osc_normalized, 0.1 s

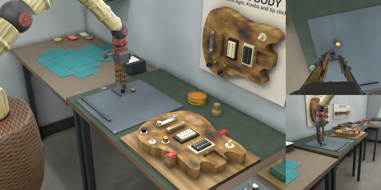R 680 295 878, -1 -1 -100, 1 -100 1, 34. Base. Camera 60 -1233 1695, 38 79 -47, 90 -44 -2

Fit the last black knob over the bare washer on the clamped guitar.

[0.000, 0.000, 0.000, 0.000, 0.000, 0.000, 0.48, 0.000, 0.000, 0.000]
